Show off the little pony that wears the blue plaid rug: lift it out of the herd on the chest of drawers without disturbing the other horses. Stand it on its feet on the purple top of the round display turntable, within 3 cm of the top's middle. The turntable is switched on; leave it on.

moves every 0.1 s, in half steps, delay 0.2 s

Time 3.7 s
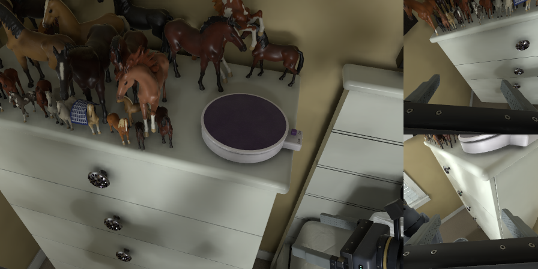C545 R554645329430547553568523569110e538597249 L377623320494550586591539484110e457605273

R498498499 L498500499
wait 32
R464490499506506505460e499508445
R429480501514514512460e497518397
R393466503522522518460e495534349
R366460502529528526500
R353456505530530529500
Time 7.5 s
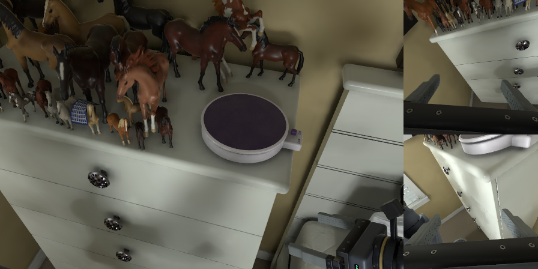C545 R551644330431547555570522568110e536597246 L377623320494550586591539484110e457605273

R359458506526528523500
R384464514519524512500
R392466520515522510460
R392464525513520509460
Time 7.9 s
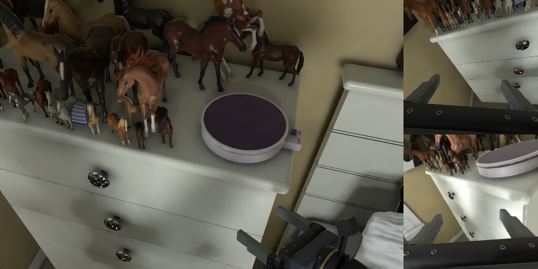C545 R526636331438526574578522558096e535607216 L377623319494550586591539484110e457605273

R395466524512520506473
R395466529512520504500
R397468532511518501500
R400470536505516498500e559482569
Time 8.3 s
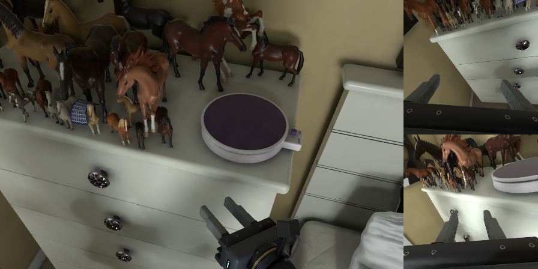C545 R505629336448514584585522548040e536612209 L377623319494550586591539484110e457605273

R410472534503516499500e554472591 L499500502
R407464540504516497500e526458606
R404468545500516496500
R404468549497516492500
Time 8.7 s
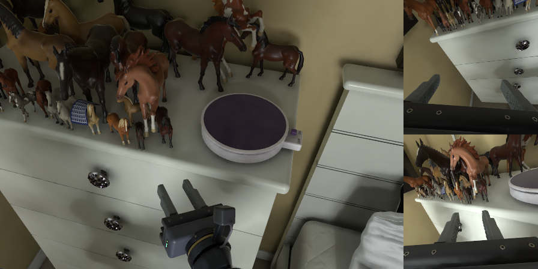C545 R485623342459510591590520538040e546609221 L377623319494550586591539484110e457605272

R407468553496516491500
R410470557494514490500
R414472561492514489500
R415472564490512486500
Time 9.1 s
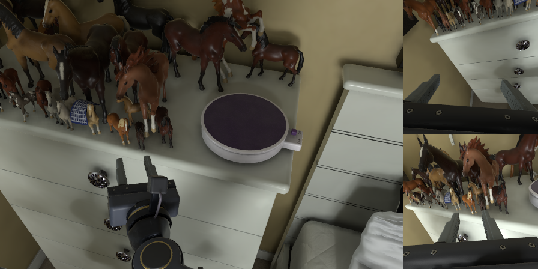C545 R464616354472515595595516526040e538597251 L376623320494550586591539484110e457605272

R421474565488512485500
R435478556489510487500
R449482546489508490500
R471488525494504495500
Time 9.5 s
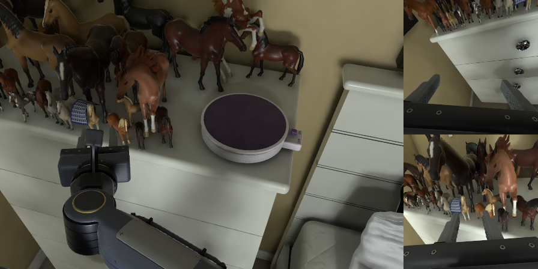C545 R449612366481524595598509517040e526594269 L376623320494550586591539484110e457605272

R488492510
hold
R502498496
hold
